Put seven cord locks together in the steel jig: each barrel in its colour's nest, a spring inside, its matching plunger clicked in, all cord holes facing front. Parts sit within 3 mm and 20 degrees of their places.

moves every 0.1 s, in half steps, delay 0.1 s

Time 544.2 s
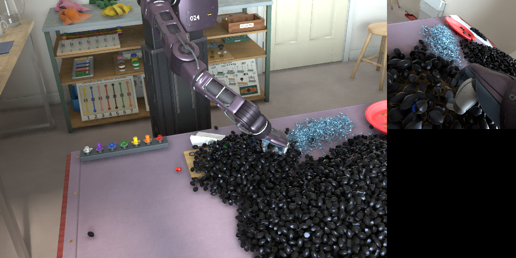C530 R549683527499599515600500509006t514526590i515553592m505537563r492533555l483533550e482610554

Rt500499501
hold
hold
hold
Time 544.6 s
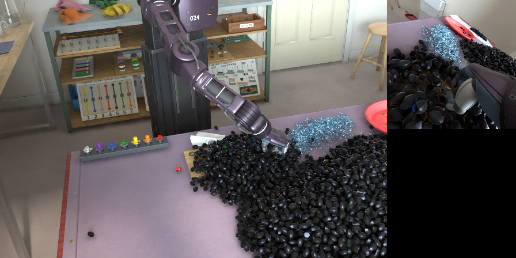C530 R549683527499599515600500509007t514526591i515553592m505537563r492534555l483533550e482610554

hold
Ri499500499l500500499
hold
hold
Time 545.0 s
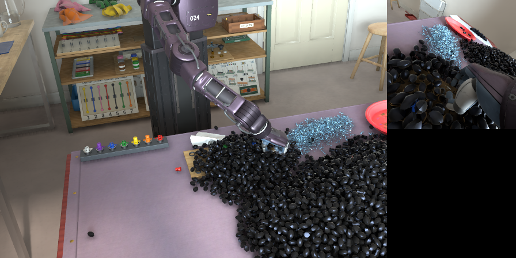C530 R549683527499599515600500509007t514526591i515553591m505537563r492534555l482533550e482610554

hold
hold
Rt501500500l500500501
hold
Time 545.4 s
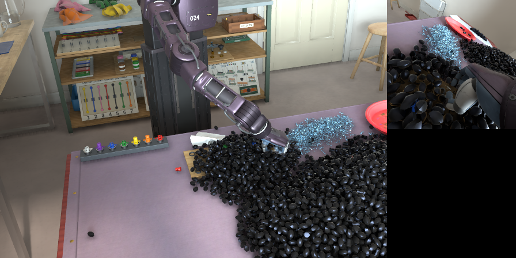C530 R549683527499599515600500509007t514526591i515553591m505537563r492534555l482533549e482610554

hold
hold
Ri499500501
hold
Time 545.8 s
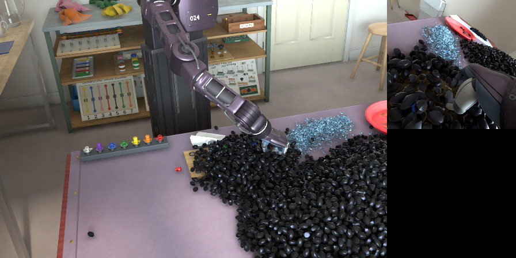C530 R548683527499599515600500509007t515526591i515553591m505537563r492534555l482533550e482610554

Rt500500499
hold
hold
hold
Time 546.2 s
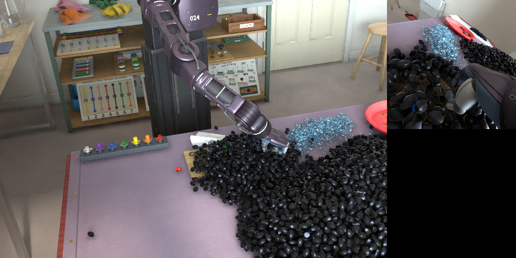C530 R549683527499599515600500509006t515526590i515553592m505537563r492534555l482533550e482610554

hold
Ri500500499
Rt500500501
hold
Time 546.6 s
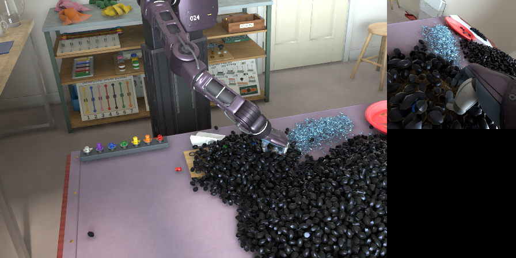C530 R549683527499599515600500509006t515526590i515553591m505537563r492534555l482533550e482610554

hold
hold
hold
Rt500499500
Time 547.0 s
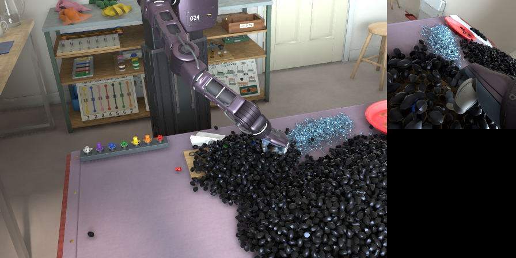C530 R548683527499599515600500509006t514526591i515553591m505537563r492534555l482533550e482610554

hold
Ri499500501
hold
hold
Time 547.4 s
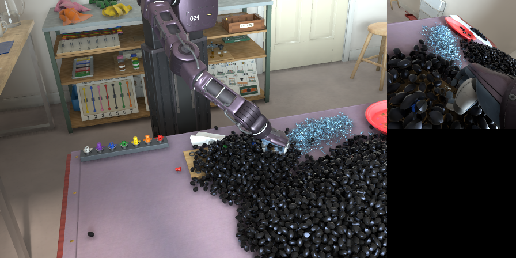C530 R549683527499599515600500509007t514526590i515553592m505537563r492534555l482533550e482610554

Ri500499500
hold
hold
hold
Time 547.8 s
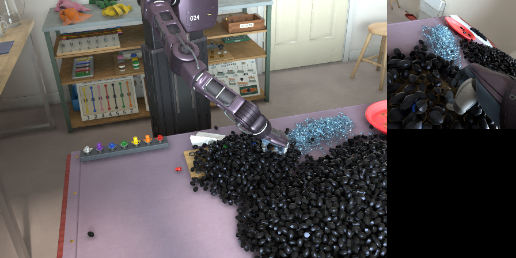C530 R549683527499599515600500509007t514526590i515552592m505537563r492534555l482533550e482610554

hold
Rt501500500
Rl501500500
hold
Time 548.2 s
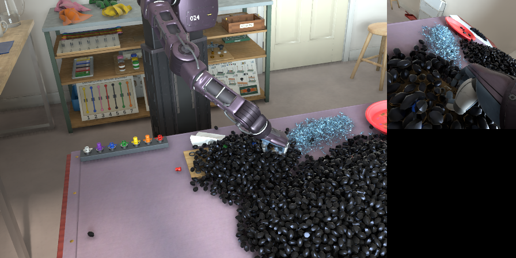C530 R549683527499599515600500509006t515526590i515552592m505537563r492534555l482533550e482610554

hold
Ri499500500
hold
hold
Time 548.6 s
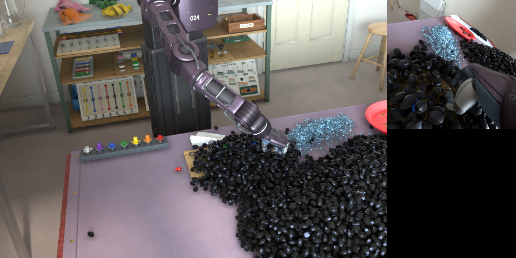C530 R549683527499599515600500509006t515526590i515553592m505537563r492534555l483533550e482610554

Rt500500501i500501500
hold
Ri500501499
hold
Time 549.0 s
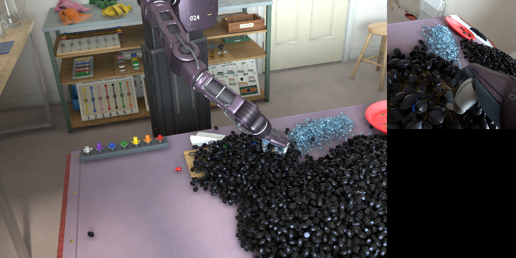C530 R548683527499599515600500509006t515526591i515553592m505537563r492534555l483533550e482610554

hold
Ri499500500
Rt500499500
hold
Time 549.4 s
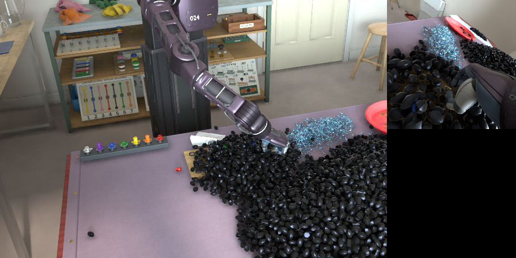C530 R548683527499599515600500509007t515526591i515554591m505537563r492534555l483533550e482610554

Ri500499501l499500500
hold
hold
hold
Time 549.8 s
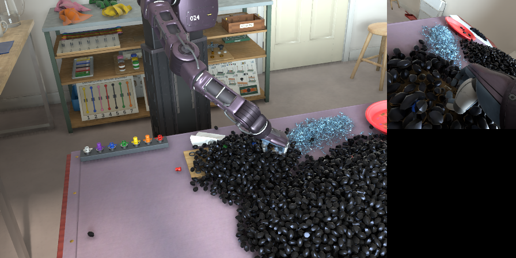C530 R549683527499599515600500509007t515526591i515553592m505537563r492534555l482533550e482610554

hold
Rt500500499
hold
Rl501500501
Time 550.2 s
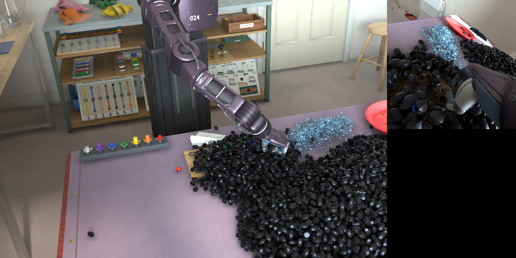C530 R549683527499599515600500509006t514526590i515553592m505537563r492534555l482533550e482610554

hold
hold
hold
hold
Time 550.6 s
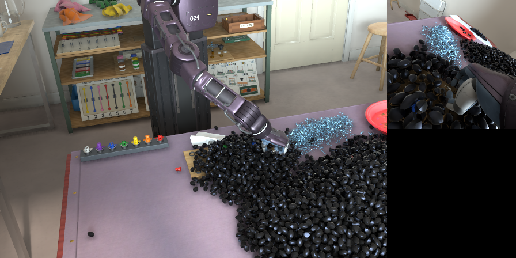C530 R549683527499599515600500509006t514526590i515553592m505537563r492534555l482533551e482610554

Rl500500499
hold
hold
hold
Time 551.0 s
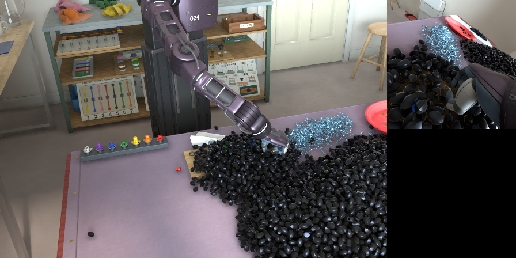C530 R548683527499599515600500509006t514526590i515553592m505537563r492534555l482533550e482610554

hold
R500502504489500500500t500499501
R500502504480500500500
R498504506483498499500i499500499l500501500
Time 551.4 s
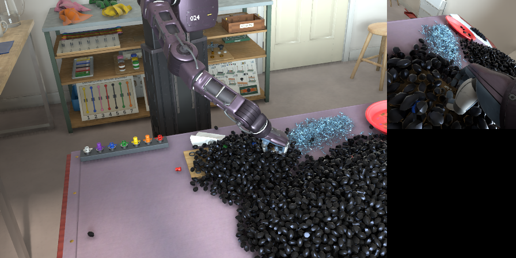C530 R549683527499600508600501509007t514526590i515553592m505537563r492534555l482533550e478609552

R498506506
R500508504500500500500t501500500
hold
R498506504i499500501
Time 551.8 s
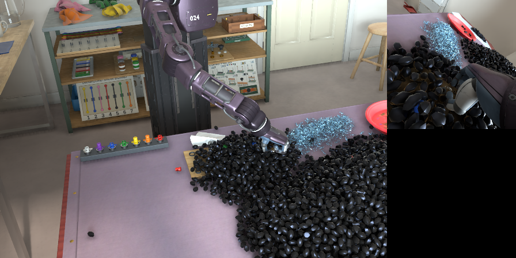C530 R549683527499600506600500510007t514526590i515553591m505537563r492534555l482534550e477609552

Rt501501500i500499500m500500499l500499500
Rm500500498r500500499l500500499
Rm500500497r500500498l500500498
hold
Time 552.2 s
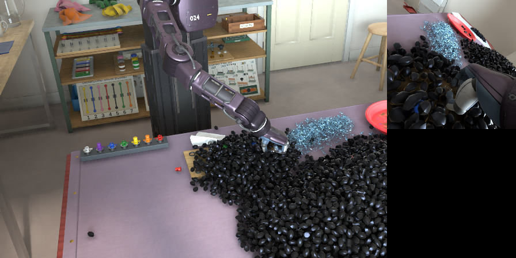C530 R549683527499600506600500510006t514526590i515552591m505537561r492534554l482533549e477609552

Rt500503500i500498500m500500498r500500498l500500498
R500504504t501503499m500500497r500500498l500500498
Rt501503499i501497499r500500498
Rt501503500m500500497r500500498l501501498
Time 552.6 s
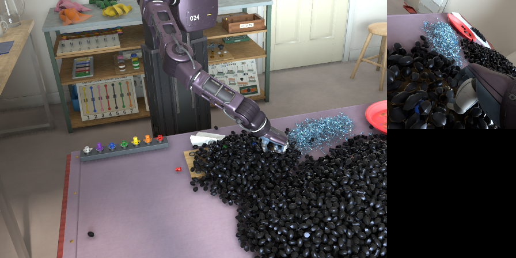C530 R549683527499600506600500510003t514529589i515550590m505537557r492534552l482533547e477609552

Ri500498500r500500498
Rm500500498r500500498l500501498
R501502503t501502500i500499501m500501498r500501498
Ri500498500
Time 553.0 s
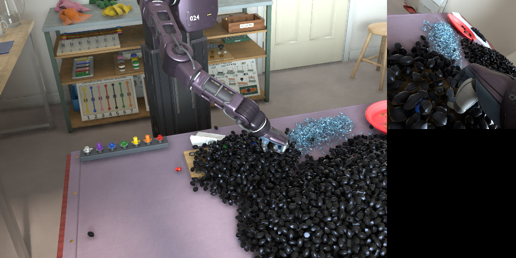C530 R548683527499600506600500510000t514530589i516548590m505537555r492534549l482535544e477609552

Rt500503499
Ri500498500
hold
hold
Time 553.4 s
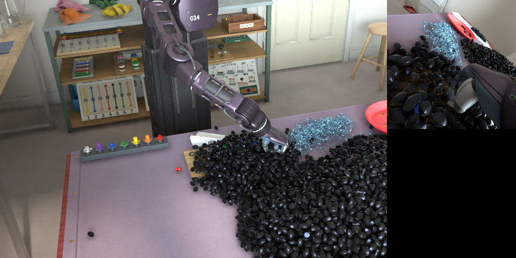C530 R549683527499600506600500510000t514532589i516547590m505538554r492535549l482535544e477609552

Rt500502500i500498500
hold
hold
Rt501502500
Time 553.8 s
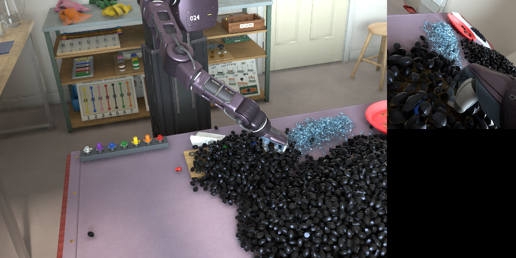C530 R549683527499600506600500510000t514532589i516547590m505538554r492535549l482535544e477609552

hold
hold
hold
Ri500497499
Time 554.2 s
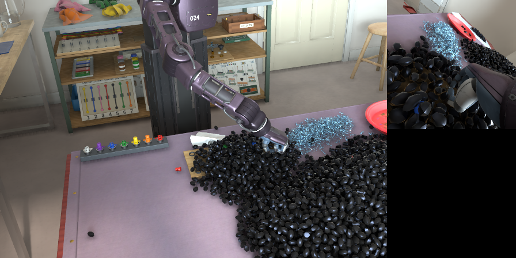C530 R549683527499600506600500510000t515533589i516547590m505538554r492535549l482535544e477609552

hold
hold
hold
hold
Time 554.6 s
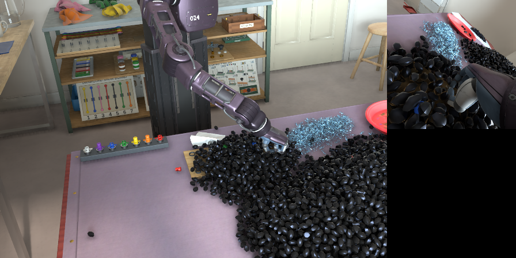C530 R549683527499600506600500510000t515533589i516547590m505538554r492535549l482535544e477609552

hold
hold
hold
hold
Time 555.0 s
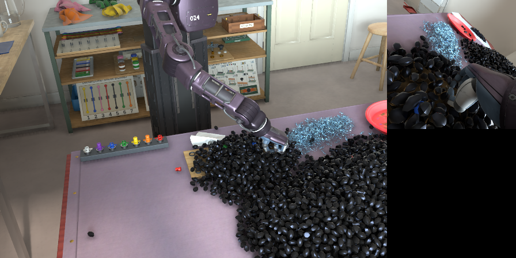C530 R549683527499600506600500510000t515533589i516547590m505538554r492535549l482535544e477609552

hold
hold
Rt500503499r499501499
R498502504l500500499
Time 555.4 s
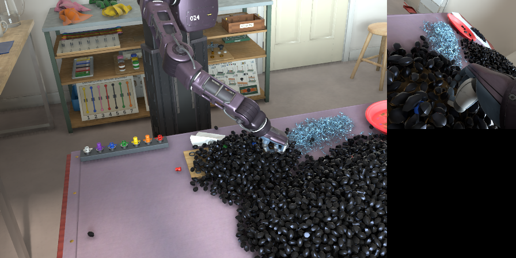C530 R549683527499600506600500510000t515533589i516547590m505538554r492535548l482535544e477609552

Rm500500499
R499500502i501496499
hold
hold
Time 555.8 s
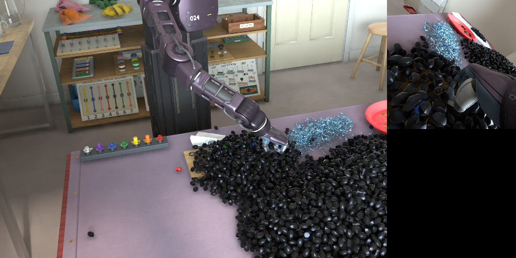C530 R549683527499600506600500510000t514533589i516547591m505538553r491536548l481535543e477609552

hold
hold
hold
R499498502
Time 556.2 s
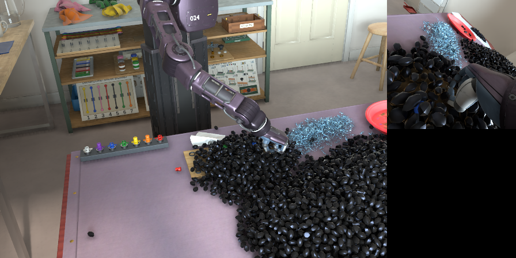C530 R549683527499600506600500510000t514533589i516547591m505538553r491536548l481535543e477609552

R498496504
R499492502
R501488503m500500501
R501482503i500497499
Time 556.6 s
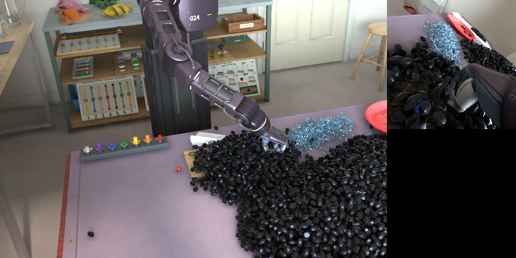C530 R548682527499600506600501510000t514533589i516546591m505538553r491536548l481535543e476608551

R501476503r500500501l501500501
R501472503m500500501
R501470503
R501480503
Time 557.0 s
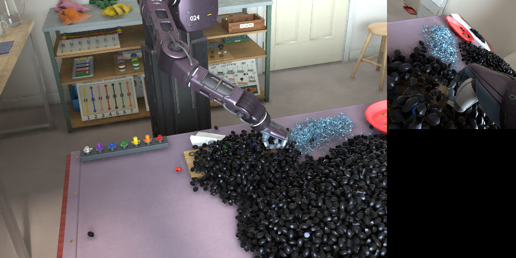C530 R548677527499600506600500510000t514533590i516546591m505538554r491536549l482535544e473605549

hold
R499498502
hold
hold
